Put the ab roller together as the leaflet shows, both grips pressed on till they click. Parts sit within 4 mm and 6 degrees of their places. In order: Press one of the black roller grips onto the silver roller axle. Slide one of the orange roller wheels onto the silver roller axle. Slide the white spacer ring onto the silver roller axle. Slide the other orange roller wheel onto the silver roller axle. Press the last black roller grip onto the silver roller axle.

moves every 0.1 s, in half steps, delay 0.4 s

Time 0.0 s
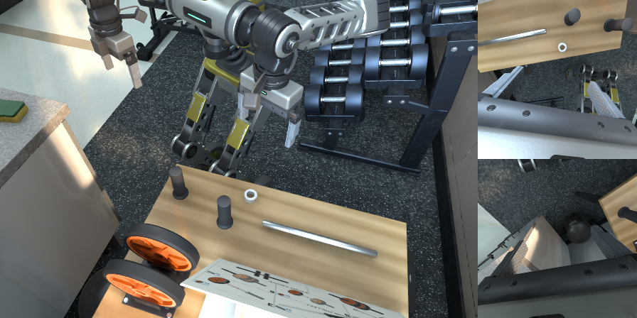C550 R427630432500600500577500436110e388587492 L518620375500600500423500564110e570581422

hold
R500496500 L500494500
R500482500e500482500 L500482500e500482500
R500466500e500464500 L500466500e500466500
R500452500e500454500 L500454500e500456500
R500446500e503454499 L500446500e497452501
R500452500e503456499 L500452500e497454501
R500460500e500458500 L500458500e500458500
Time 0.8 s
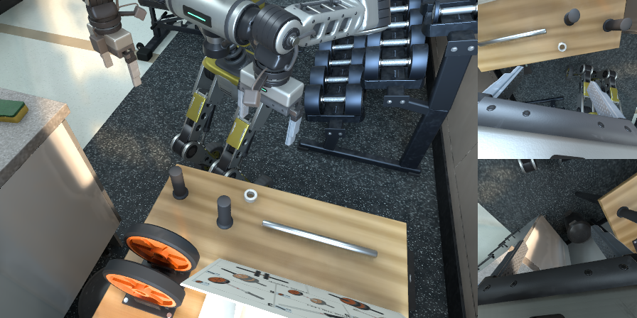C550 R427626432500600500577500436110e388583492 L518616375500600500423500564110e570577422

R500460500e500458500 L500460500e500458500
R500458500e500458500 L500460500e500458500
R500464500e498462499 L500464500e503462499
R500476500e496468500 L500476500e504470498
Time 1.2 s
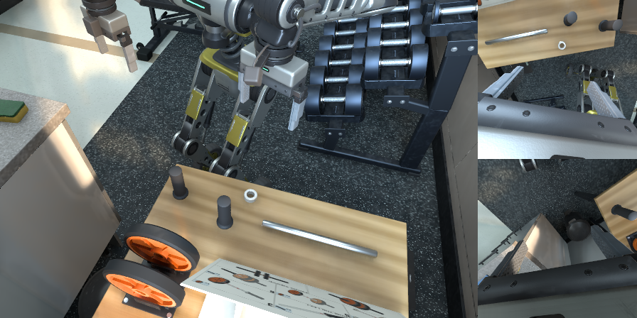C550 R427616432500600500577500436110e389574492 L518606375500600500423500564110e569567422

hold
hold
hold
hold
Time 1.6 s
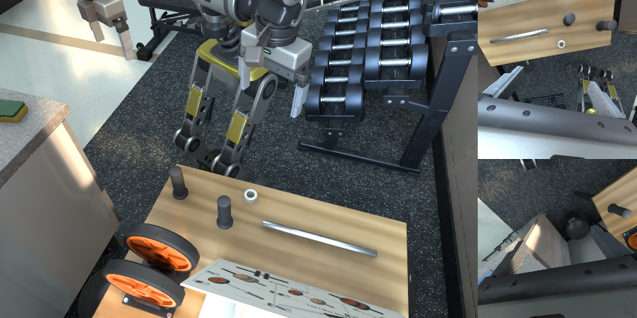C550 R427609432500600500577500436110e388566492 L518598375500600500423500564110e570559422

hold
hold
L503502499
L507506499501496503500
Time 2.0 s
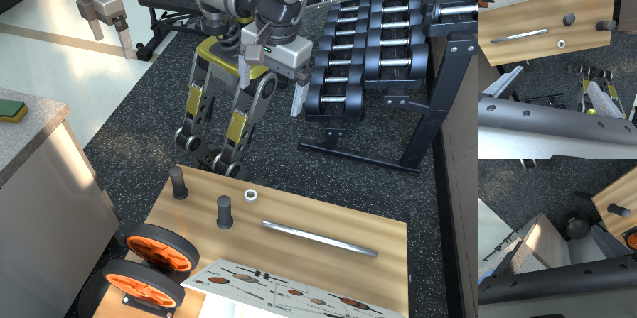C550 R427609432500600500577500436110e388565492 L518598375500600500423500564110e570559422

L513512501504494505500
L520518502506492506500
L521524503508492507500e523528504
L522532506508492509500e525534505
L519540506512490511500e527544501
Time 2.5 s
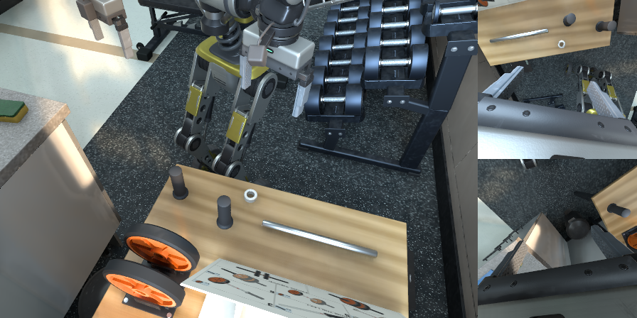C550 R427609432500600500577500436110e388565492 L519600375498600501422498562110e572561422

L516546509514490512500e526552499
L508552509515492513500e522558494
L497556514516496512500e516566488
L483560518518498513500e509570484
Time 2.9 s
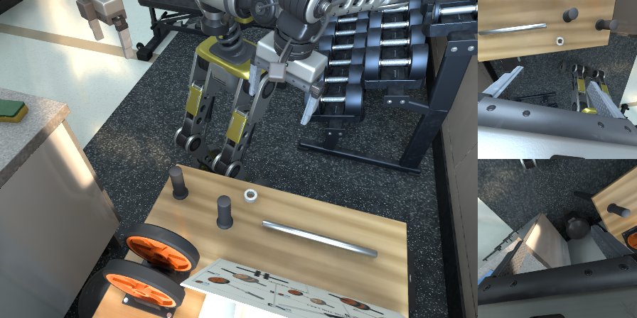C550 R427609432500600500577500436110e388566492 L524606376491599507418488557110e577569423

L469560522518502513500e500572479
L455558523518506513500e489572471
L441554526517512510500
L429546531516516509500e467568461
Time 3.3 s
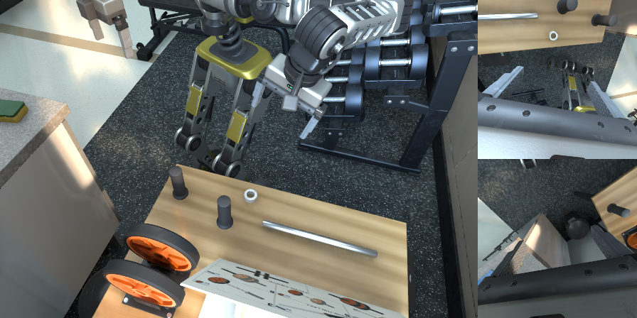C550 R427609432500600500577500436110e388565492 L523618379481596519418474551110e581582420

L420538535515520506500e456562456
L417528538510524503500e447546456
L413520540506526501500e439528454
L415512541503528499500e433520455
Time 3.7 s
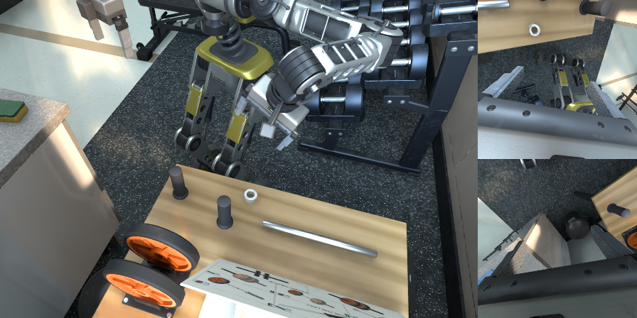C550 R427609432500600500577500436110e388565492 L511630384475591532425461553110e576598414

L419504541498528496500e430510458
L425500543495528493500e428498461
L435496541492528491500e427490466
L444492537487526490500e433478471
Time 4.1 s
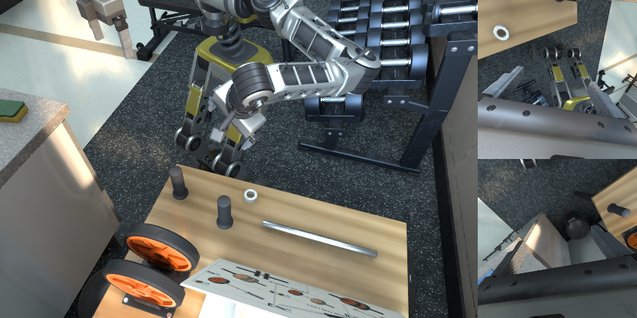C550 R427609432500600500577500436110e388566492 L493634393482589542436457564110e563605404

L452492532487522490500e439470477
L461490528485520489500e444470482
L468490523485518489500e446470486
L476492518486516492500e455474490
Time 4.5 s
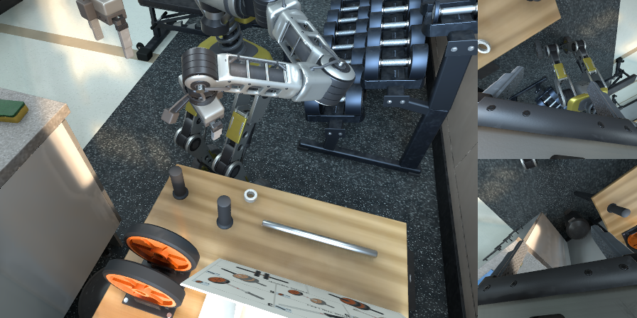C550 R427609432500600500577500436110e388566492 L479634401496592538448466578110e548603396

L480494514488512493500e464476495
L487494511490510494500e470476497
L492496507491506495500e480484498
L495496504495504497500e487488499
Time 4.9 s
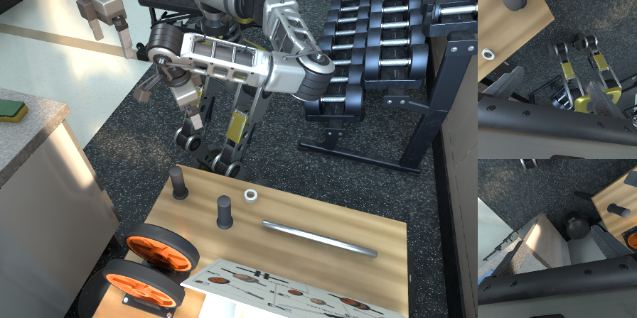C550 R427609432500600500577500436110e388565492 L471632406508596528458478588110e537597393

hold
hold
hold
B500500501
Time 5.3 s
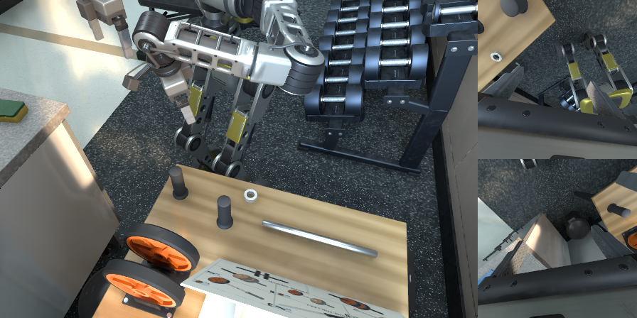C550 R427609432500600500577500436110e388565492 L469631408513597521461486591110e532593392

B500500505
B500500513
B500500522
B500500531
B500500539
